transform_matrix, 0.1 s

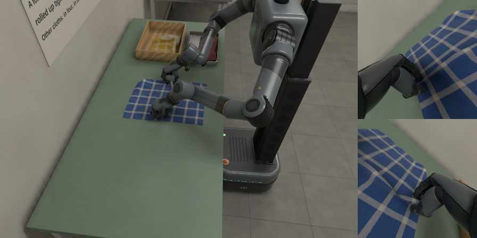R 524 -4 17, 0 0 -100, 100 -6 0, 23, tips 16 23 124, 25 61 125, 6 64 124, -13 40 67. L 542 257 17, 1 0 -100, -100 6 -1, 20, tips 16 -24 124, 25 -61 124, 6 -61 124, -13 -40 67. Base. Camera 391 1151 963, 5 -68 -73, -100 -8 1
right matrix: 0.061 0.998 0.004 0.524 0.998 -0.061 0.004 -0.004 0.005 0.004 -1.000 0.017; gripper: 0.023; thumb: 0.016 0.023 0.124; index: 0.025 0.061 0.125; middle: 0.006 0.064 0.124; ring: -0.013 0.040 0.067
left matrix: -0.058 -0.998 0.009 0.542 -0.998 0.058 0.003 0.257 -0.003 -0.009 -1.000 0.017; gripper: 0.020; thumb: 0.016 -0.024 0.124; index: 0.025 -0.061 0.124; middle: 0.006 -0.061 0.124; ring: -0.013 -0.040 0.067
base: 0.000 0.000 0.000

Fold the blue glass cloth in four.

right matrix: 0.061 0.998 0.004 0.528 0.998 -0.061 0.002 -0.005 0.003 0.004 -1.000 0.014; gripper: 0.013; thumb: 0.016 0.029 0.124; index: 0.024 0.056 0.125; middle: 0.006 0.059 0.124
left matrix: -0.057 -0.998 0.010 0.545 -0.998 0.057 0.003 0.258 -0.004 -0.009 -1.000 0.015; gripper: 0.011; thumb: 0.017 -0.030 0.124; index: 0.025 -0.057 0.124; middle: 0.006 -0.056 0.124; ring: -0.013 -0.040 0.066
